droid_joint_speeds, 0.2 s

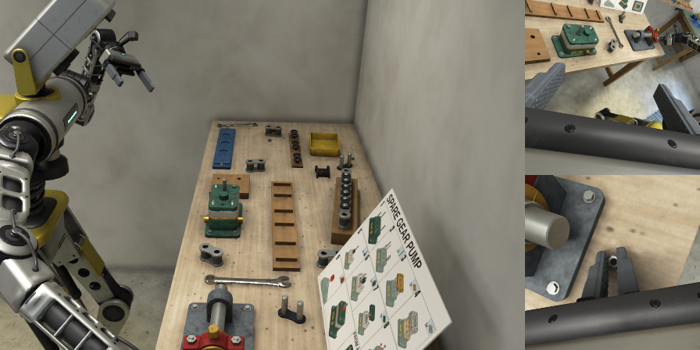R joints 66 75 -98 49 -29 49 -83, 465 -585 17, 54 30 -79, 48 -88 0, 12. L joints -23 50 85 143 -47 92 14, 220 271 350, 54 -70 -47, -59 -71 37, 110. Torso joints 421. Base. Camera 519 -1202 826, 5 88 -47, 100 -5 2

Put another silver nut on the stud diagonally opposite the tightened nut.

[0.11, 0.08, -0.01, 0.12, -0.13, 0.01, 0.11, 1.00, 0.00, -0.01, 0.01, 0.00, 0.00, 0.01, 0.00, 0.00, 0.000, 0.000, 0.000, 0.00]
